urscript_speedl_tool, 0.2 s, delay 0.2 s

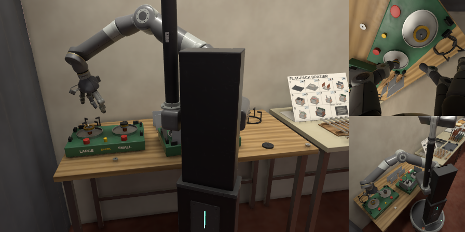R -413 433 1293, 19 96 20, -66 -3 75, 66, tips 0 -46 176, 30 124 157, 0 43 178, -30 124 158. Base. Camera 656, -1 36 93, 100 3 0

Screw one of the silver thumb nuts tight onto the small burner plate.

speedl(in_tool([-0.176, -0.156, 0.028, 0.01, 0.06, -0.10]), a=5)
rq_move(143)
set_thumb([0.000, 0.000, 0.000])
set_index([0.000, 0.000, 0.000])
set_middle([0.000, 0.000, 0.000])
set_ring([0.000, 0.000, 0.000])
set_base([0.000, 0.000, 0.00])
